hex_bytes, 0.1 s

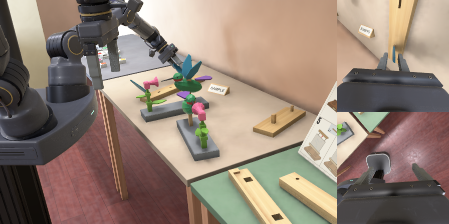R -159 233 793, 0 100 0, -17 0 -99, 110. L 4 547 1850, 58 78 -24, -52 59 62, 29. Base. Camera 633, -4 39 92, 99 10 0

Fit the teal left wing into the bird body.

8008008008008008000007FA7FF854800800800BD4800800800
